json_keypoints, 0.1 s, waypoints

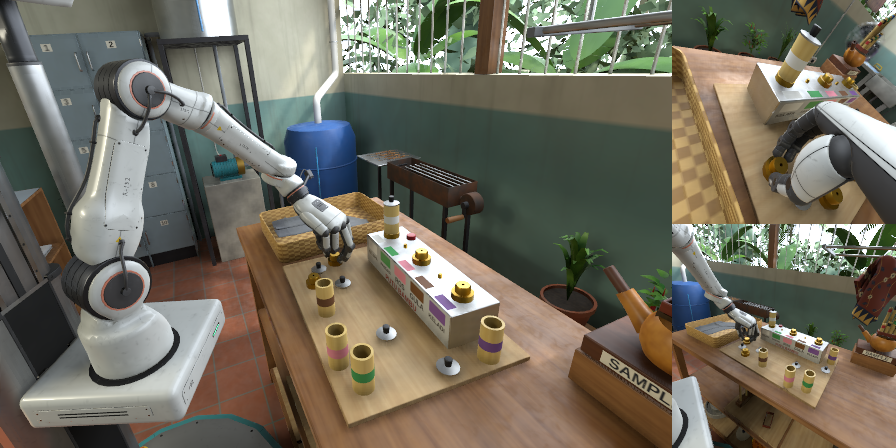R 472 368 46, 4 7 -100, 86 -51 0, 26, tips 21 43 177, 34 87 178, 9 92 178, -14 57 89, -30 56 80. Base. Camera 518 -566 568, -3 91 -42, 100 0 -7
{"arm": {"points": [467.0, 359.5, 165.9, 451.9, 379.3, 46.3, 491.3, 356.1, 46.3], "thumb": [21.3, 42.9, 176.5], "index": [34.1, 87.5, 177.8], "middle": [9.3, 92.4, 178.3], "ring": [-13.7, 56.9, 89.0], "little": [-29.8, 56.4, 79.7]}, "base": [0.0, 0.0, 0.000]}

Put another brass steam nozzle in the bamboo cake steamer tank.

{"arm": {"points": [467.5, 359.1, 165.7, 458.4, 375.2, 46.1, 485.0, 359.5, 46.0], "thumb": [22.3, 54.3, 173.8], "index": [33.2, 82.9, 176.7], "middle": [9.1, 86.8, 176.2], "ring": [-13.6, 57.8, 83.5], "little": [-29.7, 57.8, 75.3]}, "base": [-0.1, 0.2, 0.000]}
